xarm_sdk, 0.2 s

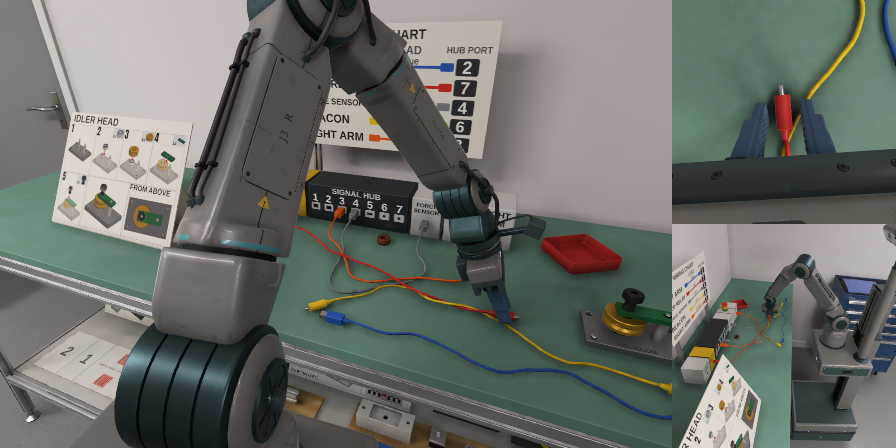R 467 -277 21, 0 -42 -91, -100 1 -1, 29. Base. Camera -127 -187 468, 84 30 -46, 32 -95 -2
arm.set_servo_cartesian([466.8, -276.9, 20.8, -179.6, -24.6, -90.5])
arm.set_gripper_position(227)
base.move(0.0, 0.0, 0.0)

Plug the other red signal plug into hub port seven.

arm.set_servo_cartesian([466.8, -277.0, 20.6, -179.6, -24.6, -90.5])
arm.set_gripper_position(3)
base.move(0.2, 0.0, 0.0)
